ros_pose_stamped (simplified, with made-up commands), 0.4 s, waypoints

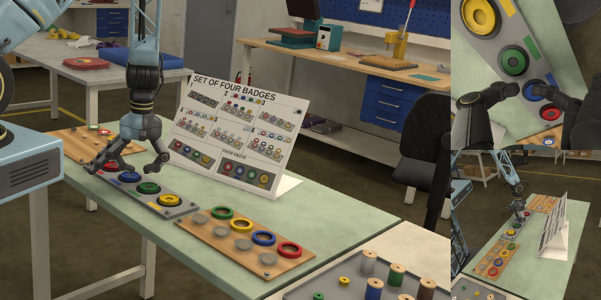R 603 36 38, 0 1 -100, -60 80 1, 21, tips 0 -24 158, 30 125 157, 0 21 160, -30 124 158. Camera -483 -787 615, 83 43 -34, 49 -87 9
pose: {position: {x: 0.6028, y: 0.0356, z: 0.0384}, orientation: {x: -0.317, y: 0.948, z: 0.003, w: 0.000}}
gripper: {position: 0.0214}
thumb: {thumb_x: 0.0000, thumb_y: -0.0235, thumb_z: 0.1577}
index: {index_x: 0.0303, index_y: 0.1246, index_z: 0.1571}
middle: {middle_x: 0.0000, middle_y: 0.0212, middle_z: 0.1601}
ring: {ring_x: -0.0303, ring_y: 0.1238, ring_z: 0.1578}

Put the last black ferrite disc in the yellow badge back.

pose: {position: {x: 0.6563, y: 0.1740, z: 0.0383}, orientation: {x: -0.313, y: 0.950, z: 0.000, w: 0.002}}
gripper: {position: 0.0211}
thumb: {thumb_x: 0.0000, thumb_y: -0.0238, thumb_z: 0.1578}
index: {index_x: 0.0303, index_y: 0.1242, index_z: 0.1574}
middle: {middle_x: 0.0000, middle_y: 0.0214, middle_z: 0.1600}
ring: {ring_x: -0.0303, ring_y: 0.1252, ring_z: 0.1564}
